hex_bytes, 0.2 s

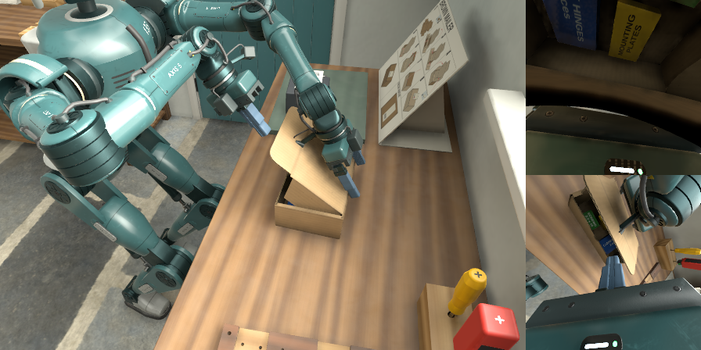R -16 478 644, 57 80 -17, 68 -58 -46, 0. L 193 607 631, 47 87 -14, 29 -1 96, 100. Base. Camera 1430, -2 69 73, 100 4 0

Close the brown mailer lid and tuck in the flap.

8BD86B7A68857D25C1FF7800800800800800800174800800800
